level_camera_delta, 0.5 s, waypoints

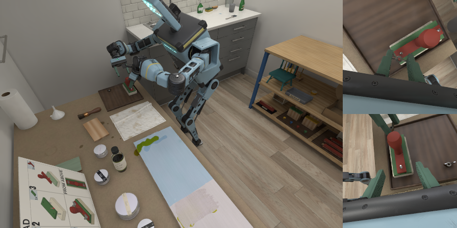R -386 745 1268, 37 64 -67, -88 0 -48, 66. L -308 759 1136, -43 90 11, 25 0 97, 31. Base. Camera 845, -3 68 74, 100 4 0

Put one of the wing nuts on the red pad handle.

R500500500 L495503504499500498490 B500500500
